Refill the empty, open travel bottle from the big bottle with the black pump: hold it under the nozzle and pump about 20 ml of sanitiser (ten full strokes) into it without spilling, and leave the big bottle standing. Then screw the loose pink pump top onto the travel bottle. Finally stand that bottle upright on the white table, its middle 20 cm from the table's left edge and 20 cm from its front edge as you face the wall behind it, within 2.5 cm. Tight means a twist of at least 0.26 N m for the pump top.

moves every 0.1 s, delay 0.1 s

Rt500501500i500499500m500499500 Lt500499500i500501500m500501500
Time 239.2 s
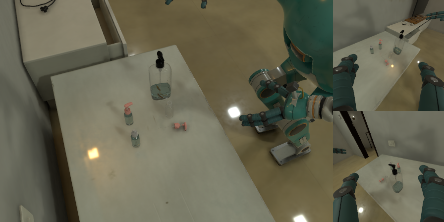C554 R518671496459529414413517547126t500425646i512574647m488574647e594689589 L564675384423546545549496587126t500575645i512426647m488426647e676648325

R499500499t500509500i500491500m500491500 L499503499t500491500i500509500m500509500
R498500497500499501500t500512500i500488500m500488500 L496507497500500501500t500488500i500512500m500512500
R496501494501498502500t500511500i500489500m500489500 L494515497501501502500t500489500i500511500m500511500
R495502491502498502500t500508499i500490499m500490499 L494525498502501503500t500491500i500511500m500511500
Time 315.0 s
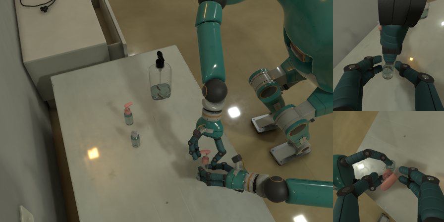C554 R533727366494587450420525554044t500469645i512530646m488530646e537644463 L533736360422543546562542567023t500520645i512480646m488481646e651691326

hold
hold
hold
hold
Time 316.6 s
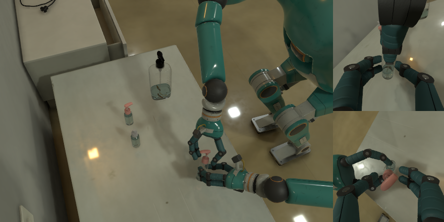C554 R533727366494587450420525554044t500469645i512530646m488530646e537644463 L533736360422543546562542567023t500520645i512480646m488481646e651691326

hold
hold
hold
hold
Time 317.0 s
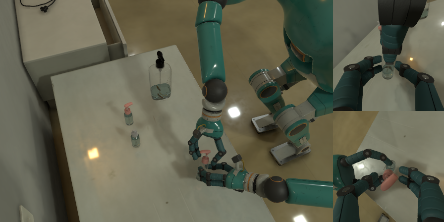C554 R533727366494587450420525554044t500469645i512530646m488530646e537644463 L533736360422543546562542567023t500520645i512480646m488481646e651691326

hold
hold
hold
hold
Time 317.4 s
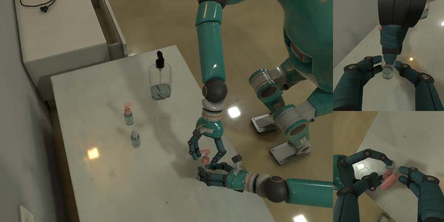C554 R533727366494587450420525554044t500469645i512530646m488530646e537644463 L533736360422543546562542567023t500520645i512480646m488481646e651691326

hold
R502500499505502503500t500501500i500499500m500499500
R503499498508503505500t500509500i500490500m500490500e515491482
R503499497506502504500t500511500i500489500m500488500
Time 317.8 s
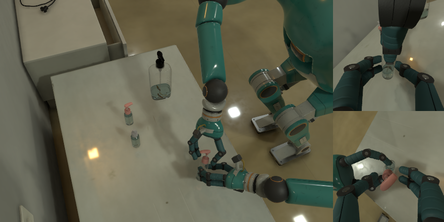C554 R533727366492588453420522556043t500469645i512530646m488530646e538644462 L533736360422543546562542567023t500520645i512480646m488481646e651691326

Rt500511500i500489500m500488500
Rt500502500i500499500m500499500
R500500500500502499500t500505499i500496499m500496499
R500500500499512494500t500502500i500497500m500497500
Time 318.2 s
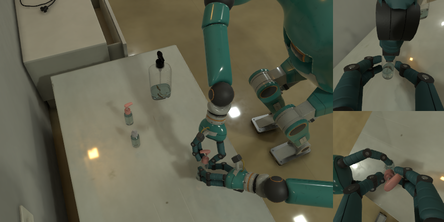C554 R534727366488590458420516558022t500480645i512519646m488518647e541642458 L533736360422543546562542567023t500520645i512480646m488481646e651691326

R500500500497523489500t500504500i500496500m500495500
R500500500495533485500t500503501i500497501
R500500499494541481500t500499500i500496500m500495500
R499500499494544479500t500498500i500495500m500501500e505494496
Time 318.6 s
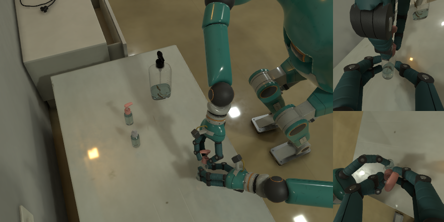C554 R534727366488590458446529579017t500482645i512517646m488516647e542642458 L533736360422543546562542567023t500520645i512480646m488481646e651691326

R499500500494545479500t500507497i500495498m500494498
R499500500494545480500t500517494i500492497m500489496
R500500500494545479500t500519492i500490495m500485494
R500500500493545479500t500513495i500492497m500487495
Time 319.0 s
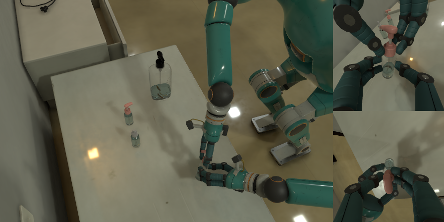C554 R533727366488590458516543589014t500483645i512513646m488516647e544639456 L533736360422543546562542567023t500520645i512480646m488481646e651691326

R500500500493545479500t500513495m500485494
R500500500494545479500i500492497
R499500500494545479500e502498499
R499500500494545479500e499501501
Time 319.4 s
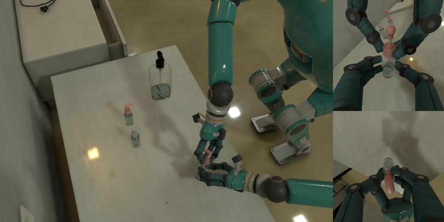C554 R533728366488590458579535551012t500485645i512512645m488516647e546637455 L533736360422543546562542567023t500520645i512480646m488482646e651691326

R500500501494544479500e498501502
R500500500495538482500
R500500500496529487500e499502500
R500500500498516493500
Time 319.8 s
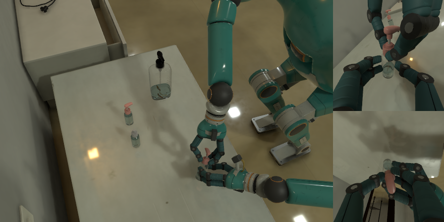C554 R533728366488590458599509491012t500485645i512512646m488516647e546636455 L533736360422543546562541567023t500520645i512479646m488482646e651691325

R499500500499506497500t500514494i500490496m500483493
Rt500513495i500491497m500484494
Rt500514494i500490496m500483493
Rt500516493i500489495m500482492
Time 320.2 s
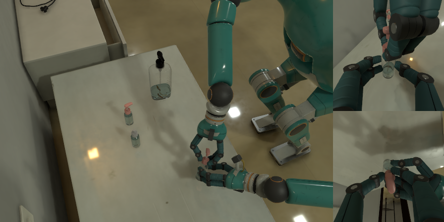C554 R533728366488590458597502476012t500485645i512512646m488516647e545637455 L533736360422543546562541567023t500520645i512479646m488482646e651691326

Rt500518491i500487494m500480491
Rt500518492
hold
hold
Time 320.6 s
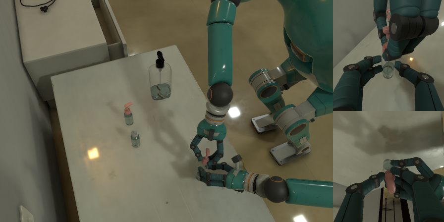C554 R533728366488590458597502476011t500485644i512512645m488516647e545637455 L533736360422543546562541567023t500520645i512479646m488482646e651691326

hold
hold
Li500520492m500512496
hold
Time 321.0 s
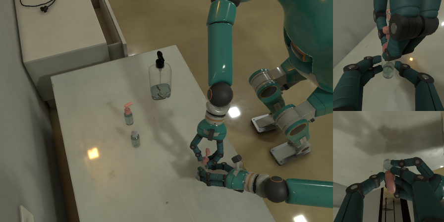C554 R533728366488590458597502476011t500485644i512512645m488516647e545637455 L533736360422543546562541567023t500520645i512479646m488482646e651691326

hold
hold
hold
hold
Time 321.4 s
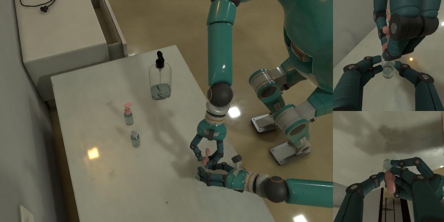C554 R533728366488590458597502476011t500485644i512512645m488516647e545637455 L533736360422543546562541567023t500520645i512479646m488481646e651691326

hold
hold
hold
hold
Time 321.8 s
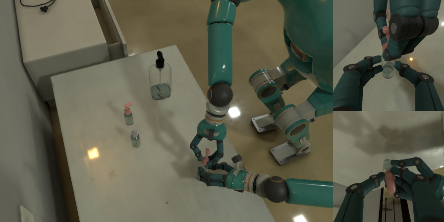C554 R533728366488590458597502476011t500485644i512512645m488516647e545637455 L533736360422543546562541567023t500520645i512479646m488481646e651691326

hold
hold
hold
hold
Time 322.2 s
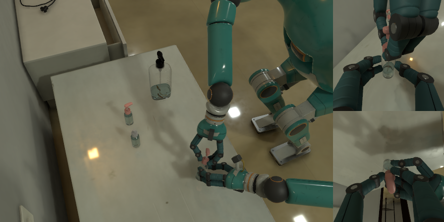C554 R533728366488590458597502476011t500485644i512512645m488516647e545637455 L533736360422543546562541567023t500520645i512479646m488481646e651691326

hold
hold
hold
hold
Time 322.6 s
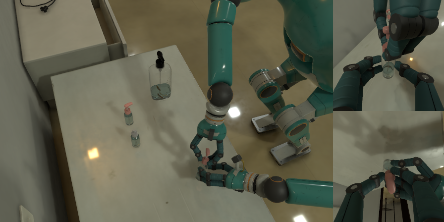C554 R533728366488590458597502476011t500485644i512512645m488516647e545637455 L533736360422543546562541567023t500520645i512479646m488481646e651691326

hold
hold
hold
hold
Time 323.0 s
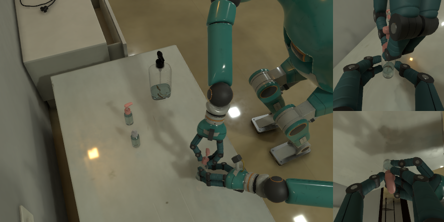C554 R533728366488590458597502476011t500485644i512512645m488516647e545637455 L533736360422543546562541567023t500520645i512479646m488481646e651691326

hold
hold
hold
hold
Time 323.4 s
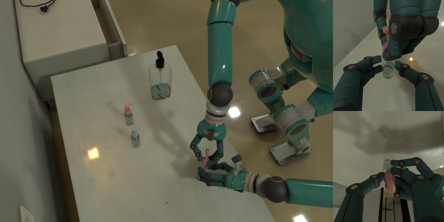C554 R533728366488590458597502476011t500485644i512512645m488516647e545637455 L533736360422543546562541567023t500520645i512479646m488481646e651691326

hold
hold
hold
hold
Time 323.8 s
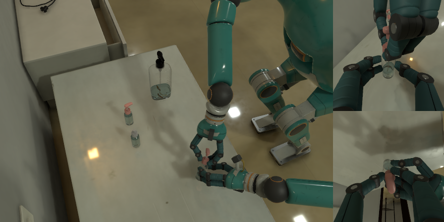C554 R533728366488590458597502476011t500485644i512512645m488516647e545637455 L533736360422543546562541567023t500520645i512479646m488481646e651691326

hold
hold
hold
hold
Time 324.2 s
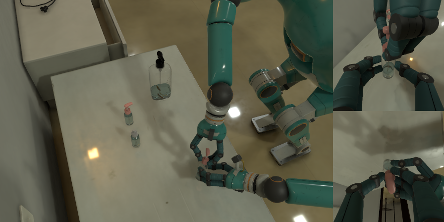C554 R533728366488590458597502476011t500485644i512512645m488516647e545637455 L533736360422543546562541567023t500520645i512479646m488481646e651691326

hold
hold
hold
hold
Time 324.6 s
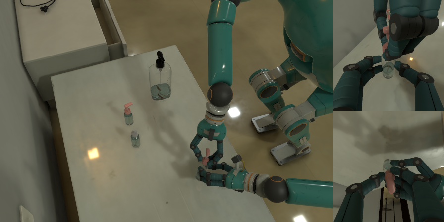C554 R533728366488590458597502476011t500485644i512512645m488516647e545637455 L533736360422543546562541567023t500520645i512479646m488481646e651691326

Ri500488495m500479491
Li500521491
hold
hold
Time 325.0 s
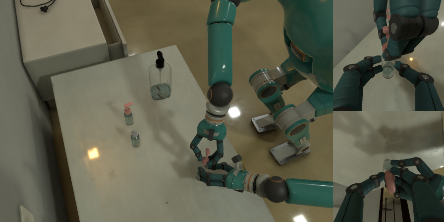C554 R533728366488590458597502476011t500485644i512512646m488516647e545637455 L533736360422543546562541567023t500520645i512479646m488481646e651691326

hold
hold
hold
hold
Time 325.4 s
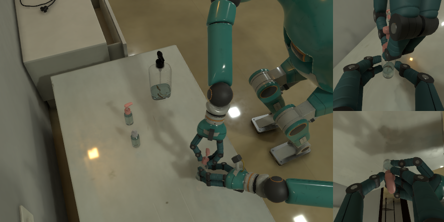C554 R533728366488590458597502476011t500485644i512512646m488516647e545637455 L533736360422543546562541567023t500520645i512479646m488481646e651691326

hold
Lt500488496i500514495m500508498
R500499500500499501500 L499501501t500497499i500503499m500502500
R500499500501492503500 L499501501500501501500t500501500i500499500m500499500
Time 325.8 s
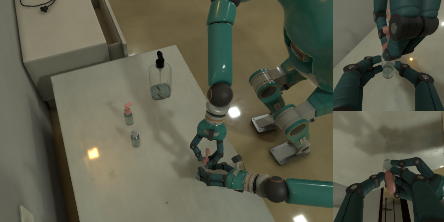C554 R533728366488590458597502476011t500485644i512512646m488516647e545637455 L533736360422543546562541567023t500520645i512479646m488481646e650691326

R500500499503482507500t500515494i500490496m500481491 L499501500502502502500t500502500i500498500m500498500
R500500499506471512500t500511496i500493497m500484493 L498502500504502503500t500503500i500497500m500497500
R500499499508462517500 L498502500506503505500m500497500
R500499499508457518500 L498502500507503506500t500502500m500498500
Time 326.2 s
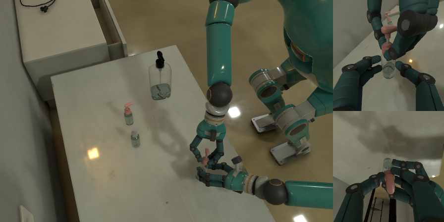C554 R533728366488591459599514502012t500484645i512512646m488515646e544639456 L532736360422539549562541567029t500523645i512476647m488479646e651696328

R500500499508458518500t500515494i500492497m500483493 L498502500508503506500i500504500m500504500
R500500499507467514500t500517492i500490496m500482492 L498501500506502504500i500505500
R501500499505476510500t500519491i500489495m500480491 L498501500503501503500i500505500
R500500500502487505500 Li500505500m500505500
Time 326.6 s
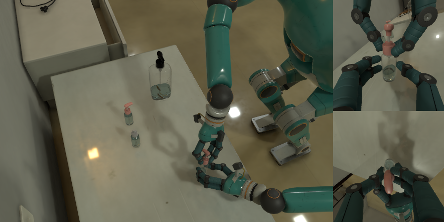C554 R533727365488592463573533560012t500484645i512512645m488515646e544643455 L532737360422527556562538568029t500526645i512478647m488480647e651708335

Li500505500m500499500
Ri500489496 Lt500497499i500502499m500502499
Lt500488496i500507497m500508497
Lt500480493i500513495m500514495
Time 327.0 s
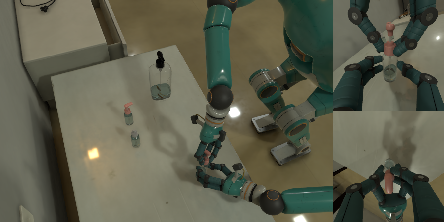C554 R533727366488592463567535566012t500484645i512512645m488515646e543643456 L531737360421526556562539568029t500526645i512480647m488481647e651708335

Lt500478492i500516494m500516494
hold
Li500516494m500516494
hold
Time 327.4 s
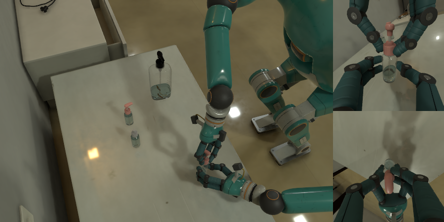C554 R533727366488592463567535566012t500484645i512512646m488515646e543643456 L531737360421526556562539568024t500523645i512481646m488482646e651708335

hold
L500500499501501500500
hold
L500500500500500500500
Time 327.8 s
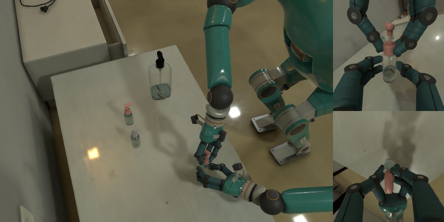C554 R533727366488592463567535565012t500484645i512512646m488515646e543643456 L531737360422526556562539568024t500523645i512481646m488482646e651708335

hold
hold
hold
hold
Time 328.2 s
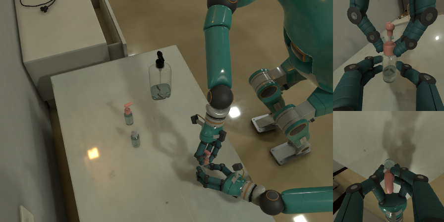C554 R533727366488592463567535566012t500484645i512512646m488515646e543643456 L531737360422526556562539568024t500523645i512481646m488482646e650708335

R500500500499509497500t500527486i500482492m500474487 Lt500472487i500523490m500523490
R500500500497520493500t500529484i500481491m500472486 Lt500470485i500525489m500525489
R501500500496529489500t500530483i500480490m500472485 Lt500469485
R501499500496534486500t500527485i500484492m500473486 Lm500525489
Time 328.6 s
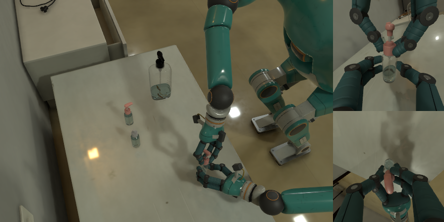C554 R533728366487592463581531550010t500485645i512510645m488515646e544642455 L531737360422526556562539568023t500522644i512481646m488482646e650708335

R501499499495536486500t500521489i500489495m500477489 Li500525489
R501499499495536486500t500520491i500490496m500477490
R501499499495534486500
R500499499495533486500i500489495
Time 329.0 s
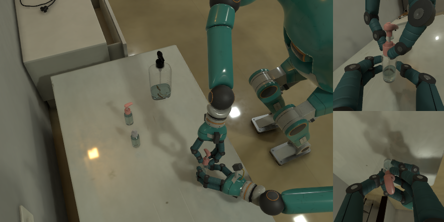C554 R533727365487592464599516505010t500485644i512510645m488516646e545641454 L531737360422526556562539568023t500522644i512481646m488482646e650708335

R500499500495532487500e505493495
R500499500496531488500
R500499500496529488500
R500499499496528489500
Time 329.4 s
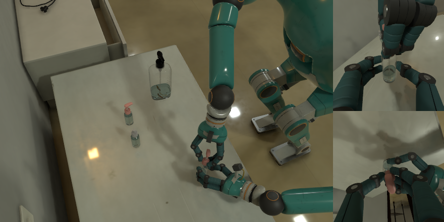C554 R533728365488592464591496458011t500485644i512511646m488516647e547639453 L531737360422526556562538568023t500522644i512481646m488482646e651708335

R500499499496525490500t500522489i500487494m500475488
R500499499497523491500t500525487i500485492m500473486
R499499500497521492500t500527485i500483491m500471485 Lt500472487i500527488m500526489
R500499500497519492500t500529484i500482491m500470484
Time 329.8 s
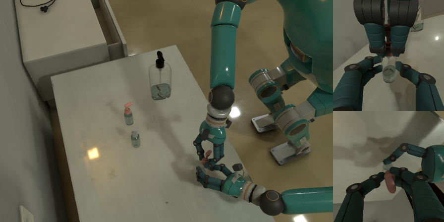C554 R533728365487592464563479425010t500486644i512510645m488516647e549637451 L531737360422526557562538568023t500521643i512480647m488481646e650708335

R500499500497516493500t500528484 Li500528487m500528488
R499499499498513495500
R499499499499508497500
R500499500
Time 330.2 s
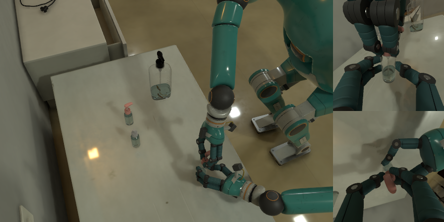C554 R533728365488592464545473415010t500486644i512509645m488516647e550636451 L531737360422526557563538568023t500520643i512479647m488481647e650708335

Lt500474489i500530486m500529486
hold
hold
hold
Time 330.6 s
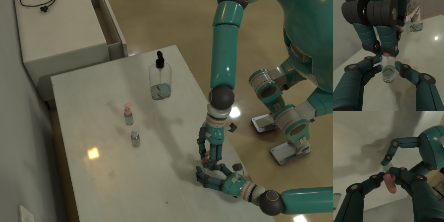C554 R533728365488592464543472414009t500486644i512509645m488516647e550636451 L531737360422527557563538568023t500520643i512479647m488481647e650708335

hold
hold
hold
hold
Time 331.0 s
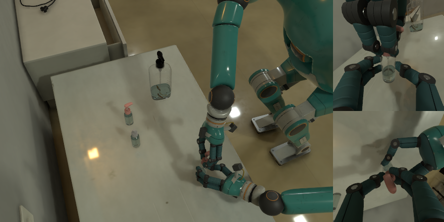C554 R533728365488592464543472414009t500486644i512509645m488516647e550636451 L531737360422527557563538568023t500520643i512479647m488481647e650708335

Ri500484492m500469483
hold
R499499499499503499500
R500499499498509497500
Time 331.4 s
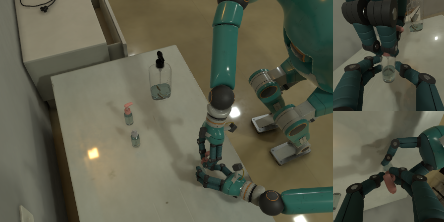C554 R533728365488592464543472414009t500486644i512509645m488516646e550636451 L531737360422527557563538568023t500520643i512479647m488481647e650708335

R500499499498515494500 Lt500475490i500530485m500530485
R499498499498519492500
R499499499497519492500e507495495
R499499499497516494500e512491492
